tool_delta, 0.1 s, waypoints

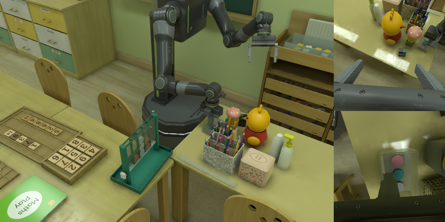R 205 1031 1242, 0 100 0, 75 0 -66, 0. L 463 738 1381, -7 81 -59, -96 10 25, 110. Camera 1580, -1 60 80, 100 2 0

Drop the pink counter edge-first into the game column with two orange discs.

R499488501499500501501 L500500500500500500500
